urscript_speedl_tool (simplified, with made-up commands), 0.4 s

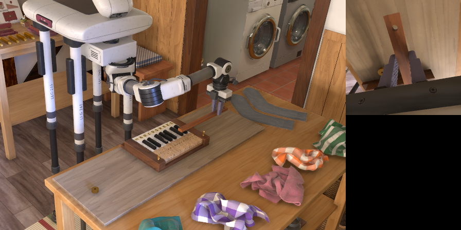R 265 925 1669, 1 100 0, 70 -1 -71, 21. Base. Camera 1043, 3 50 87, 100 -7 0

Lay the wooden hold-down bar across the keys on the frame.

speedl(in_tool([-0.289, 0.065, -0.001, 0.01, -0.01, -0.02]), a=5)
rq_move(220)
set_base([0.000, 0.000, 0.000])
